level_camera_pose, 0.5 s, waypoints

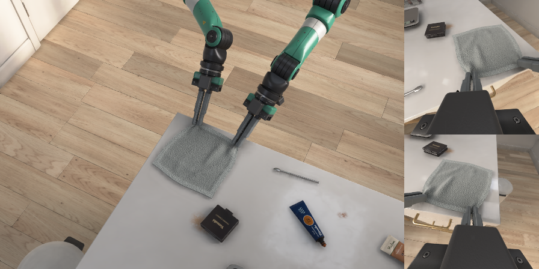R -42 1093 764, -27 68 -68, -93 1 37, 4. L 72 1094 691, -51 68 -53, -71 0 70, 4. Base. Camera 1872, -2 84 55, 100 3 0
R489773441473568432407501537004 L518773423449568447429500570004 B500500500

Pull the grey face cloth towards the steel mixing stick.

R488729436478538410403499523005 L519729421445538426420500560005
